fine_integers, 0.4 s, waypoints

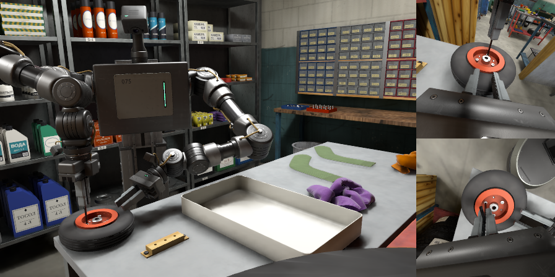R 524 -222 111, 0 0 -100, -86 52 0, 4. L 476 -123 64, 42 -82 -39, -89 -45 0, 28. Base. Camera 1403 -138 460, -93 28 -23, 30 95 -3
52392,-22195,11060,-15421,27328,-9,429,47612,-12328,6439,18944,-11644,12589,2830,0,0,0

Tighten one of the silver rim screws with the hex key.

52329,-22181,11048,-25900,17723,21,0,47648,-12266,5745,19102,-11775,12458,2830,-1,0,-2
